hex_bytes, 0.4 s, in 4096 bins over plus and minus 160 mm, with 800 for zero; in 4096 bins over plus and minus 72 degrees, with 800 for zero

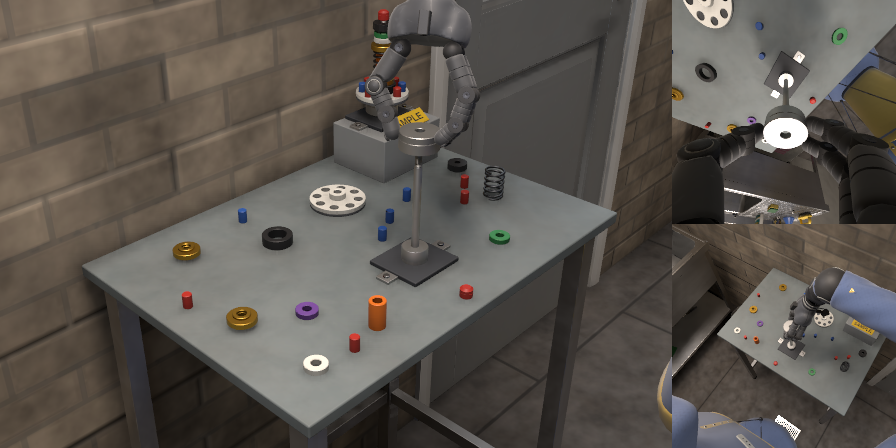R 108 469 1079, -10 93 -36, 96 0 -28, 49, tips 0 -36 177, 15 36 178, -15 35 178. Camera 686, 0 50 87, 100 1 0

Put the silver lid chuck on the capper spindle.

833809865800800800C62800800800800800800800800800
